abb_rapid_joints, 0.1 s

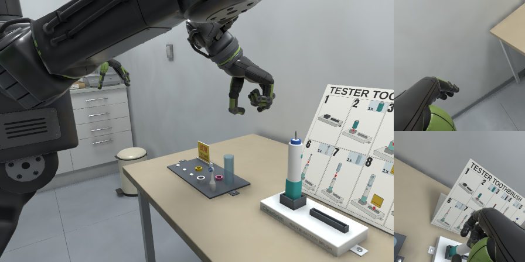R joints 123 59 -117 125 -113 76 -95, 458 -244 226, 1 0 -100, 97 -26 1, 18, tips 17 24 107, 17 70 108, 6 44 74, -10 40 65, -22 39 59. L joints 51 114 -47 118 99 -53 12, 355 470 252, 0 0 -100, -100 0 0, 96, tips 15 12 123, 21 -106 124, 4 -106 125, -13 -107 122, -28 -104 102. Torso joints 425. Base. Camera 17 -721 379, 50 82 -28, 84 -53 -5
T_ROB_R: MoveAbsJ [123.0,58.5,-116.6,125.5,-112.7,75.8,-95.4], vmax, fine, tool0;
T_ROB_R: g_MoveTo 18.2;
T_ROB_R: Set_thumb [16.7,23.7,106.7];
T_ROB_R: Set_index [16.8,70.3,107.9];
T_ROB_R: Set_middle [6.4,43.7,73.9];
T_ROB_R: Set_ring [-9.8,40.4,65.4];
T_ROB_R: Set_little [-21.6,39.2,59.1];
T_ROB_L: MoveAbsJ [51.1,114.1,-46.6,118.1,99.0,-52.8,12.3], vmax, fine, tool0;
T_ROB_L: g_MoveTo 96.0;
T_ROB_L: Set_thumb [15.0,12.0,123.1];
T_ROB_L: Set_index [21.1,-105.6,124.2];
T_ROB_L: Set_middle [4.0,-106.2,125.3];
T_ROB_L: Set_ring [-12.6,-106.9,121.5];
T_ROB_L: Set_little [-28.2,-104.4,102.2];
Set_torso [425.1];
Set_base [0.0,0.0,0.0];

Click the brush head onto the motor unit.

T_ROB_R: MoveAbsJ [122.1,54.2,-115.8,126.7,-112.3,79.8,-87.3], vmax, fine, tool0;
T_ROB_R: g_MoveTo 18.4;
T_ROB_R: Set_thumb [17.0,23.3,106.6];
T_ROB_R: Set_index [16.7,70.2,107.9];
T_ROB_R: Set_middle [6.4,43.7,74.0];
T_ROB_R: Set_ring [-9.8,40.4,66.3];
T_ROB_R: Set_little [-20.9,39.0,58.4];
Set_base [-0.1,-0.1,0.0];
